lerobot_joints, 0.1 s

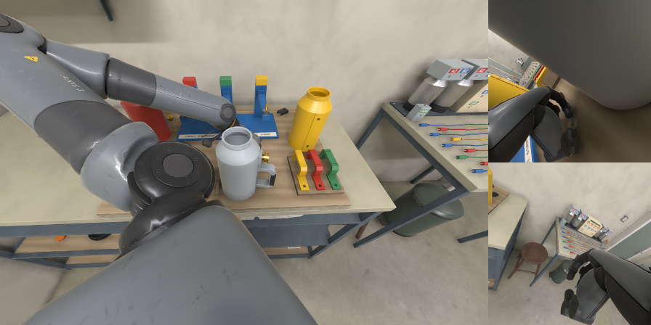R joints 47 68 -4 101 80 -96 6, 587 -345 281, 0 -1 -100, 91 42 0, 7, tips 17 30 107, 25 63 109, 6 44 75, -13 40 66. L joints 69 135 -96 142 123 -27 -62, 359 383 13, 16 12 -98, -59 81 0, 8, tips 17 -28 108, 25 -62 109, 6 -44 70, -13 -40 62. Torso joints 547. Base. Head 53 50. Camera 96 62 478, 38 52 -76, 80 -60 0
{"right_j1.pos": 47.3, "right_j2.pos": 67.8, "right_j3.pos": -4.1, "right_j4.pos": 100.8, "right_j5.pos": 80.2, "right_j6.pos": -95.8, "right_j7.pos": 6.1, "right_grip.pos": 7, "right_thumb_x.pos": 17.1, "right_thumb_y.pos": 29.7, "right_thumb_z.pos": 107.5, "right_index_x.pos": 25.4, "right_index_y.pos": 63.0, "right_index_z.pos": 109.1, "right_middle_x.pos": 5.6, "right_middle_y.pos": 43.5, "right_middle_z.pos": 74.6, "right_ring_x.pos": -13.1, "right_ring_y.pos": 40.3, "right_ring_z.pos": 66.3, "left_j1.pos": 69.1, "left_j2.pos": 135.5, "left_j3.pos": -96.1, "left_j4.pos": 142.1, "left_j5.pos": 123.3, "left_j6.pos": -27.4, "left_j7.pos": -62.0, "left_grip.pos": 9, "left_thumb_x.pos": 17.2, "left_thumb_y.pos": -27.9, "left_thumb_z.pos": 107.9, "left_index_x.pos": 25.3, "left_index_y.pos": -61.6, "left_index_z.pos": 108.6, "left_middle_x.pos": 5.6, "left_middle_y.pos": -44.0, "left_middle_z.pos": 69.9, "left_ring_x.pos": -13.2, "left_ring_y.pos": -40.3, "left_ring_z.pos": 61.6, "t1.pos": 547.4, "forward.pos": 0.0, "left.pos": 0.0, "turn_left.pos": 0.0, "pan.pos": 53.4, "tilt.pos": 49.8}

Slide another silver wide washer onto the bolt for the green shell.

{"right_j1.pos": 47.3, "right_j2.pos": 67.8, "right_j3.pos": -4.1, "right_j4.pos": 100.8, "right_j5.pos": 80.2, "right_j6.pos": -95.8, "right_j7.pos": 6.1, "right_grip.pos": 7, "right_thumb_x.pos": 17.8, "right_thumb_y.pos": 29.2, "right_thumb_z.pos": 107.6, "right_index_x.pos": 25.7, "right_index_y.pos": 63.6, "right_index_z.pos": 109.2, "right_middle_x.pos": 5.6, "right_middle_y.pos": 43.7, "right_middle_z.pos": 74.3, "right_ring_x.pos": -13.3, "right_ring_y.pos": 40.2, "right_ring_z.pos": 65.8, "left_j1.pos": 69.1, "left_j2.pos": 135.4, "left_j3.pos": -96.1, "left_j4.pos": 142.1, "left_j5.pos": 123.2, "left_j6.pos": -27.3, "left_j7.pos": -62.0, "left_grip.pos": 0, "left_thumb_x.pos": 18.1, "left_thumb_y.pos": -32.4, "left_thumb_z.pos": 106.0, "left_index_x.pos": 25.3, "left_index_y.pos": -57.2, "left_index_z.pos": 106.7, "left_middle_x.pos": 5.6, "left_middle_y.pos": -44.0, "left_middle_z.pos": 67.0, "left_ring_x.pos": -13.2, "left_ring_y.pos": -40.3, "left_ring_z.pos": 59.7, "t1.pos": 547.3, "forward.pos": 0.0, "left.pos": 0.0, "turn_left.pos": 0.0, "pan.pos": 53.3, "tilt.pos": 49.8}
